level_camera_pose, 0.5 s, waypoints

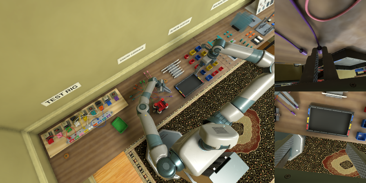R 521 951 618, 0 100 0, 81 0 59, 128. L 337 1327 583, 73 67 -11, 15 0 99, 11. Base. Camera 1353, 0 92 40, 100 0 0
R630738404500600500581500559128 L584832396573567489515500599011 B500500500

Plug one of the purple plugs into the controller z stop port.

L570793392528596496533494594000
